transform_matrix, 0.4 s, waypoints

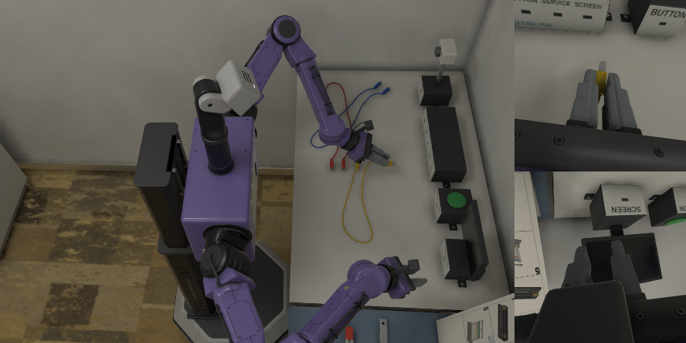R 561 -219 921, 73 30 -62, -38 93 0, 26. L 532 215 838, 83 -18 -52, -21 -98 0, 12. Base. Camera 237 -763 2224, -7 56 -83, 100 4 -6
right matrix: -0.574 -0.375 0.728 0.561 -0.230 0.927 0.296 -0.219 -0.786 0.003 -0.619 0.921; gripper: 0.026
left matrix: 0.511 -0.206 0.835 0.532 -0.107 -0.978 -0.176 0.215 0.853 0.001 -0.522 0.838; gripper: 0.012
base: 0.000 0.000 0.000

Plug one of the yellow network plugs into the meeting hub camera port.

right matrix: -0.368 -0.709 0.602 0.547 -0.369 0.705 0.605 -0.090 -0.853 0.001 -0.521 0.901
left matrix: 0.346 -0.670 0.657 0.534 -0.315 -0.742 -0.592 0.209 0.884 -0.002 -0.468 0.840; gripper: 0.000
